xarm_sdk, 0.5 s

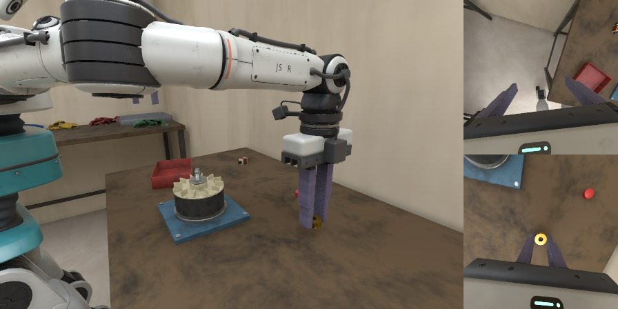R 368 -663 38, -1 1 -100, 94 -34 -1, 30. L 500 79 240, 0 0 -100, 0 -100 0, 128. Base. Camera -35 -801 292, 74 61 -29, 63 -78 -5
right.set_servo_cartesian([368.3, -662.8, 38.1, -179.5, -0.1, 70.3])
right.set_gripper_position(196)
left.set_servo_cartesian([500.2, 79.3, 240.4, 179.9, -0.1, 0.0])
left.set_gripper_position(850)
base.move(0.0, 0.0, 0.0)

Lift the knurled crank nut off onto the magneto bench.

right.set_servo_cartesian([369.1, -666.6, 13.7, -180.0, 0.0, 70.0])
right.set_gripper_position(289)
left.set_servo_cartesian([499.7, 79.6, 239.5, 179.9, 0.0, 0.0])
base.move(-0.1, 0.0, 0.0)
